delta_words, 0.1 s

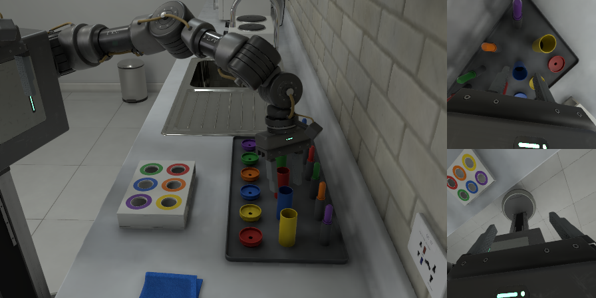R -388 264 650, 0 100 0, -40 0 -92, 110. L 128 502 737, 9 98 -19, -89 0 -45, 51. Base. Camera 606, -1 49 87, 100 2 0

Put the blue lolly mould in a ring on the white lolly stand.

R right 0 L right 1 down 21 away 2 tipaway 0 B500500500
